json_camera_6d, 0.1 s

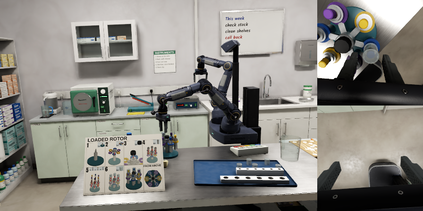R 422 -253 2613, 3 89 45, 100 -6 6, 110. L 34 177 1838, 4 98 19, -58 -13 80, 44. Base. Camera 690, -4 -98 -19
{"right": {"position": [0.422, -0.253, 2.613], "rotation": [-0.078, -0.450, 0.890, 0.997, -0.060, 0.057], "gripper": 0.110}, "left": {"position": [0.034, 0.177, 1.838], "rotation": [-0.812, 0.145, -0.566, -0.582, -0.129, 0.803], "gripper": 0.044}, "base": [0.000, 0.000, 0.000]}

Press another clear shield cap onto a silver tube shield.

{"right": {"position": [0.422, -0.253, 2.613], "rotation": [-0.078, -0.451, 0.889, 0.997, -0.059, 0.057], "gripper": 0.110}, "left": {"position": [0.047, 0.147, 1.822], "rotation": [-0.804, 0.147, -0.576, -0.593, -0.126, 0.795], "gripper": 0.050}, "base": [0.000, 0.000, 0.000]}
